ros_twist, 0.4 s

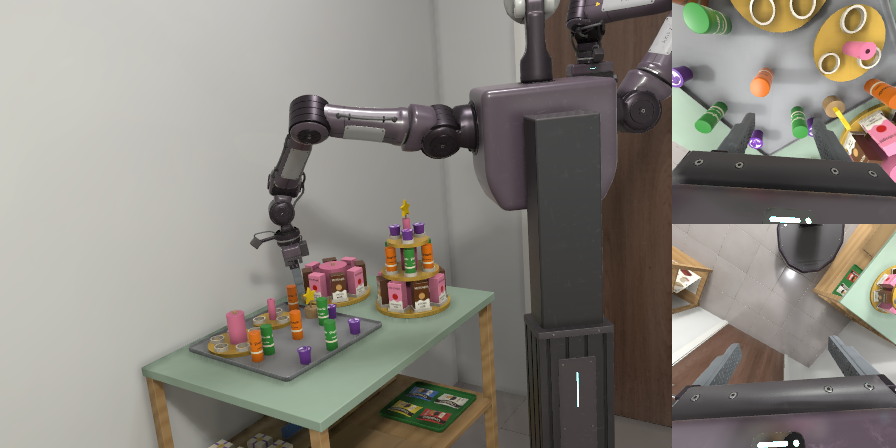R 375 -237 522, 0 0 -100, 0 100 0, 110. L 253 603 142, 2 -12 -99, 99 10 1, 72. Base. Camera -1534 467 730, 97 1 -23, -1 -99 -10

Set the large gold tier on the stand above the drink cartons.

right_twist: {linear: {x: 0.000, y: 0.000, z: 0.000}, angular: {x: 0.00, y: 0.00, z: 0.00}}
right_gripper: {position: 0.110}
left_twist: {linear: {x: -0.046, y: 0.086, z: -0.002}, angular: {x: -0.05, y: -0.01, z: 0.72}}
left_gripper: {position: 0.072}
cmd_vel: {linear: {x: 0.000, y: 0.000}, angular: {z: 0.000}}
